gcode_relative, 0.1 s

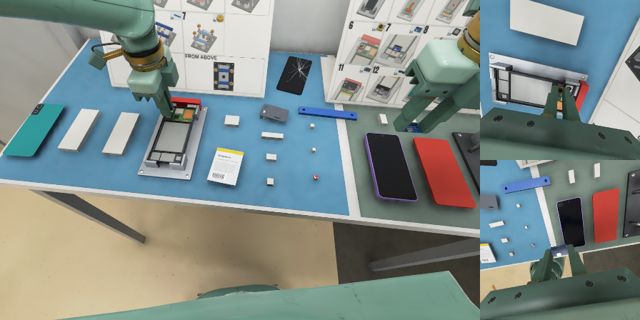R 375 -304 984, 0 0 -100, -19 -98 0, 29. L 557 121 874, 0 0 -100, 98 -21 0, 10. Base. Camera 176 -7 1258, 51 -5 -86, -11 -99 0

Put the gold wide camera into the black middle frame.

T1 G91 G1 X0.0 Y0.0 Z0.0 A0.0 B0.0 C0.0 S25.5
T2 G91 G1 X0.2 Y0.0 Z-2.8 A0.0 B0.0 C0.0 S7.2
